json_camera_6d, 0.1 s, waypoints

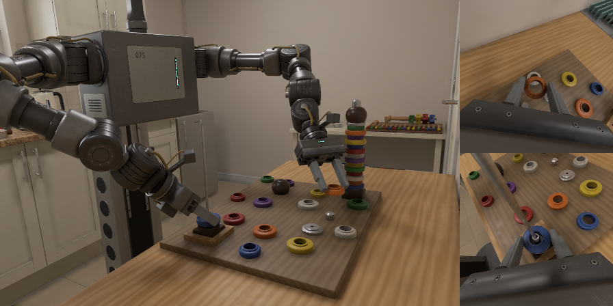R -54 144 772, 65 56 52, 53 16 -83, 53. L 242 74 783, 20 82 -53, -97 10 -21, 44. Camera 379, -5 -97 -22
{"right": {"position": [-0.054, 0.144, 0.772], "rotation": [0.553, -0.811, 0.193, 0.527, 0.161, -0.834], "gripper": 0.053}, "left": {"position": [0.242, 0.074, 0.783], "rotation": [0.114, -0.559, -0.821, -0.973, 0.103, -0.206], "gripper": 0.044}}

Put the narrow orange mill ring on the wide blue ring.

{"right": {"position": [-0.054, 0.151, 0.773], "rotation": [0.550, -0.812, 0.196, 0.532, 0.159, -0.832], "gripper": 0.043}, "left": {"position": [0.242, 0.074, 0.783], "rotation": [0.114, -0.559, -0.821, -0.973, 0.103, -0.206], "gripper": 0.035}}
